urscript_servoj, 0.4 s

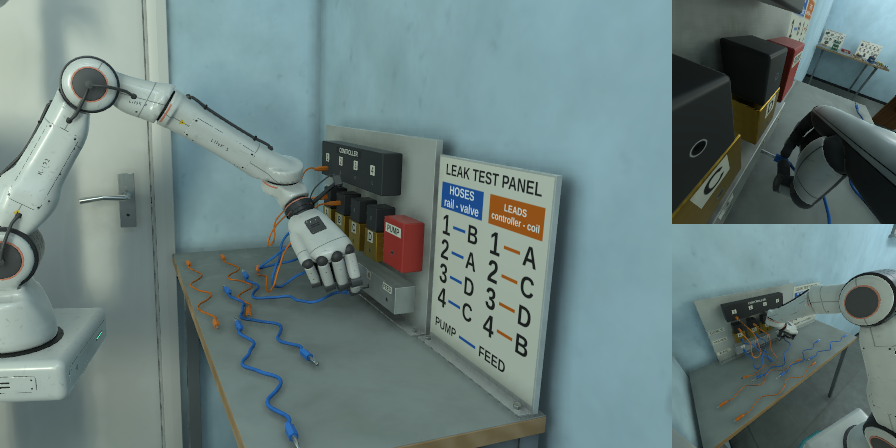R joints -13 22 100 -66 58 109, 722 17 38, 32 9 -94, 26 -97 0, 0, tips 24 53 155, 26 79 157, 9 64 88, -15 61 79, -32 59 72. Torso joints 403. Base. Camera 545 -1131 436, 12 97 -21, 99 -12 2
servoj([-0.2204, 0.3763, 1.7432, -1.1504, 1.0177, 1.9098])
rq_move(255)
set_thumb([0.024, 0.053, 0.155])
set_index([0.026, 0.079, 0.157])
set_middle([0.009, 0.064, 0.088])
set_ring([-0.015, 0.061, 0.079])
set_little([-0.032, 0.059, 0.072])
set_torso([0.403])
set_base([0.000, 0.000, 0.0000])

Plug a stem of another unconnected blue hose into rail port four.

servoj([-0.2209, 0.3820, 1.7339, -1.1497, 1.0186, 1.9072])
set_thumb([0.026, 0.066, 0.148])
set_index([0.029, 0.065, 0.149])
set_ring([-0.015, 0.062, 0.078])
set_little([-0.031, 0.059, 0.073])
set_base([0.000, 0.000, 0.0001])
